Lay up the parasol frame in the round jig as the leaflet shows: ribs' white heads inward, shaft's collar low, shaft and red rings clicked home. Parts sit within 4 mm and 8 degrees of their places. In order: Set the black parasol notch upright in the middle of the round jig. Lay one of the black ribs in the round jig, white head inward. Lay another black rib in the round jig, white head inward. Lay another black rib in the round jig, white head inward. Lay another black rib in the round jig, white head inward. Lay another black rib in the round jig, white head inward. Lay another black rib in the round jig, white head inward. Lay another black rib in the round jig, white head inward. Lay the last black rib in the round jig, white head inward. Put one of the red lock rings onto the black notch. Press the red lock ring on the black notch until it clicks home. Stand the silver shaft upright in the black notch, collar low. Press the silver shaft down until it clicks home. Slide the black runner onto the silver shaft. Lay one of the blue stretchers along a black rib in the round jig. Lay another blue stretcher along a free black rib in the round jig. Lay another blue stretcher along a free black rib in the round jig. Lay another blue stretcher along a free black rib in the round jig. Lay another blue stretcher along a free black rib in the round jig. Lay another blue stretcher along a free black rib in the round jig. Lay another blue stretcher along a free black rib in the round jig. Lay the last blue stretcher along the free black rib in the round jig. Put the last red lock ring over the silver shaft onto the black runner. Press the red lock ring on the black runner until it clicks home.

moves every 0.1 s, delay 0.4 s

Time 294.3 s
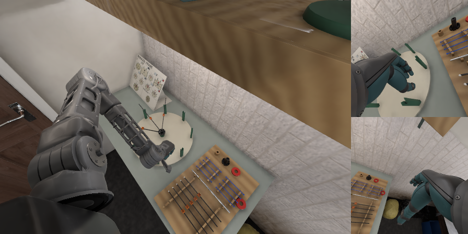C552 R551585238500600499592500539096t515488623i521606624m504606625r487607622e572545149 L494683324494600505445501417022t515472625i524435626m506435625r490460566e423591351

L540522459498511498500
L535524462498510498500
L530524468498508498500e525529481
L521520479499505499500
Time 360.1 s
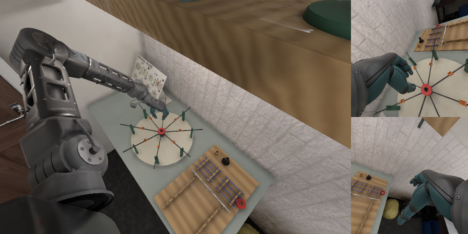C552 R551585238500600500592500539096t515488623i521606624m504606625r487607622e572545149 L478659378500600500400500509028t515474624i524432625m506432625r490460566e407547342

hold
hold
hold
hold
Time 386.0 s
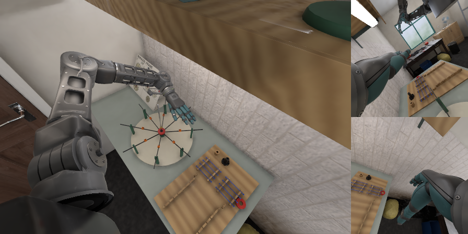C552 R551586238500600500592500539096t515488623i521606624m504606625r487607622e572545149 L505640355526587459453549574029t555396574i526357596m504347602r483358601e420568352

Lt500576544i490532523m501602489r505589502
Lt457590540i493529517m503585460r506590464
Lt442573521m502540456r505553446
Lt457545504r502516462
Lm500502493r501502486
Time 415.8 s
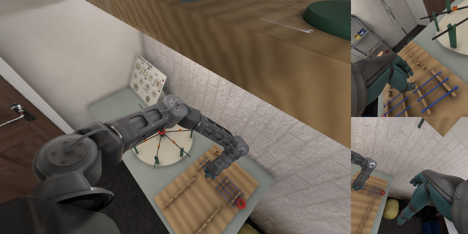C552 R551586238500600499592500539096t515488623i521606624m504606625r487607622e572545149 L551695302503600496582500557021t515471624i523436625m507435625r490460566e498601331

L511509481
L505504493
L502501498500500500500
hold
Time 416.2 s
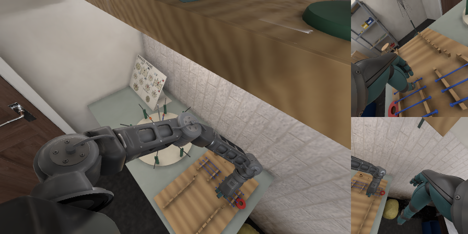C552 R551586238500600499592500539096t515488623i521606624m504606625r487607622e572545149 L561702285501600498575500566021t515471624i523436625m507435625r490460566e508607316

hold
hold
hold
hold
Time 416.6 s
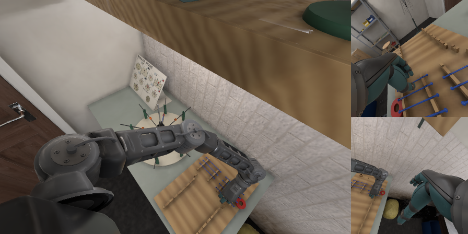C552 R551586238500600500592500539096t515488623i521606624m504606625r487607622e572545149 L562703283501600498574500567021t515471624i523436625m507435625r490460566e509608313

L500506500t500495500i500505500m500505500
L499511500
L499513500t500495500i500505500m500505500
L499510500t500496500i500505500m500505500
L500506501t500496500i500505500m500505500
Lt500496500i500505500m500505500
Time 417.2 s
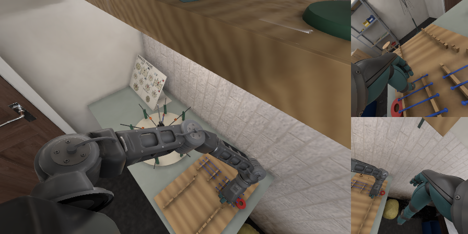C552 R551586238500600500592500539096t515488623i521606624m504606625r487607622e572545149 L562704283501600498574500567017t515469624i523438625m507437625r490460566e510609312

Lt500496500i500506500m500505500
L500500500t500496500i500505500m500505500
L500501500t500498499i500501499m499501499
Lt500496498i499501498m499501498r500500498
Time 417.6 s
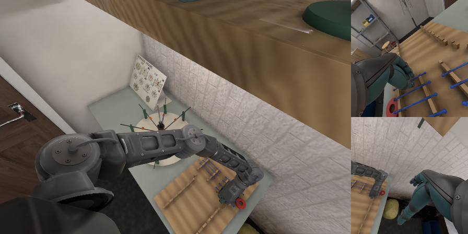C552 R551586238500600500592500539096t515488623i521606624m504606625r487607622e572545149 L562708283501600498574501567005t515464624i523444626m507443625r490460566e510611310

Lr500500497
Lt501494499i500503500m500503500
Li500503500m500504500r500500497
hold
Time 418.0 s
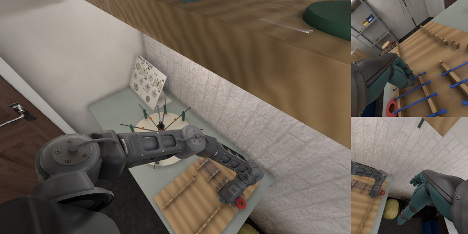C552 R551586238500600500592500539096t515488623i521606624m504606625r487607622e572545149 L562708283501600498574500567001t515463625i524447626m506446626r490460566e510611310

hold
L500496500
L500491500
L499486502501499500500
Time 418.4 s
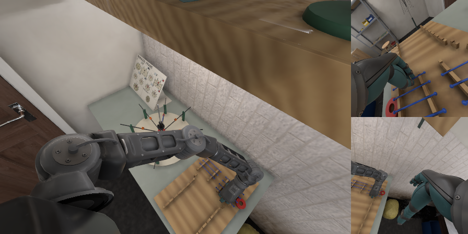C552 R551586238500600500592500539096t515488623i521606624m504606625r487607622e572545149 L562708283501600498574501567000t515462625i524447626m506446626r490460562e510611310

L496483506501498501500
L489474516501493502500
L482466526501488502500
L475464537502483503500
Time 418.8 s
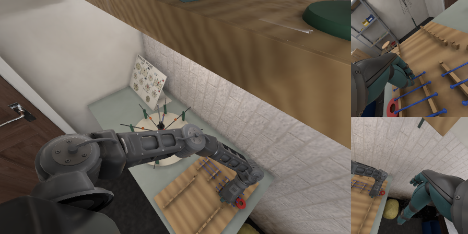C552 R551586238500600500592500539096t515488623i521606624m504606625r487607622e572545149 L562706283501600498574500567000t515462625i524447626m506447626r490460561e509609313

L470467543503479504500
L466473547502477505500
L464478550502477505500
L463483552502477506500
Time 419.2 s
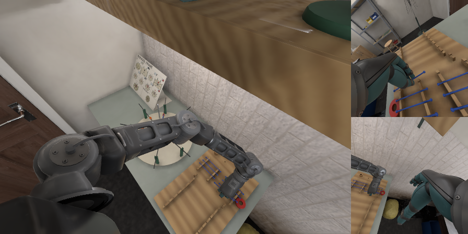C552 R551586238500600500592500539096t515488623i521606624m504606625r487607622e572545149 L557694291500600501566500575000t515462625i524447626m506447626r490460561e501601330

L464486552502477506500
L464489554501477506500
L463491554500478505500e457485517
L462493555500478505500
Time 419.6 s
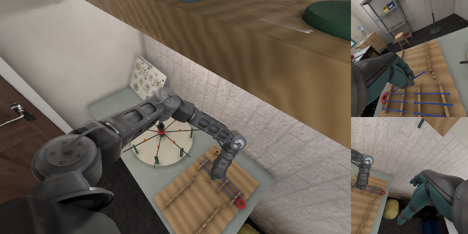C552 R551586238500600500592500539096t515488623i521606624m504606625r487607622e572545149 L543684310493600503540500592000t515462625i524447626m506447626r490460561e481593346

L463494555500478506500
L463496555500477506500
L463498554499478506500
L462499555499478506500
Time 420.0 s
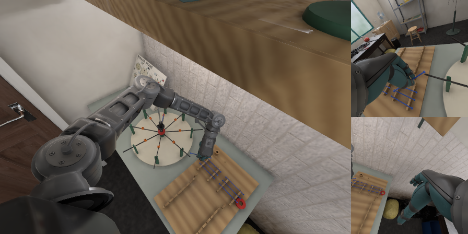C552 R551586238500600500592500539096t515488623i521606624m504606625r487607622e572545149 L529679332484599501509501600000t515462625i524447626m506447626r490460561e463588353

L462501555499477506500
L462503555498477505500
L462505554498477505500
L465507551498479504500
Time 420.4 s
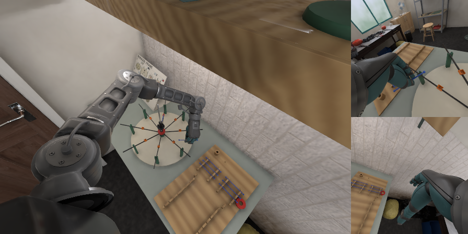C552 R551586238500600500592500539096t515488623i521606624m504606625r487607622e572545149 L514678354477597494478501598000t515462625i524447626m506447626r490460561e451586355

L469509545498482504500
L478509532499489503500
L486507520500494502500t499494498m500503498r500499499
L494504509
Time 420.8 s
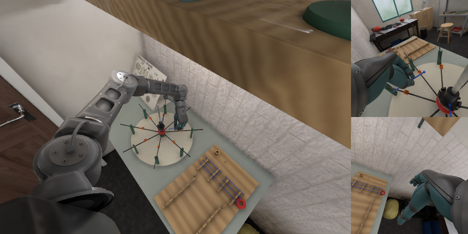C552 R551586238500600500592500539096t515488623i521606624m504606625r487607622e572545149 L498679376473595482448501585000t515462625i524447626m506447626r490460561e449589355

hold
hold
hold
hold
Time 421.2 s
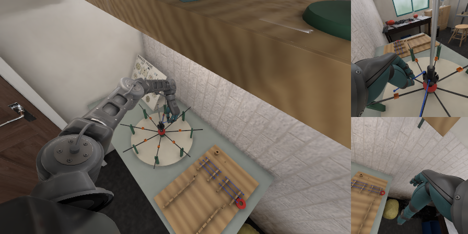C552 R551586238500600500592500539096t515488623i521606624m504606625r487607622e572545149 L490682388473593476436501576000t515462625i524447626m506447626r490459561e454595353

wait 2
L499502500500499500500
L498504500500498500500
L498506500t501494498
L499507499
L500507499501500499500
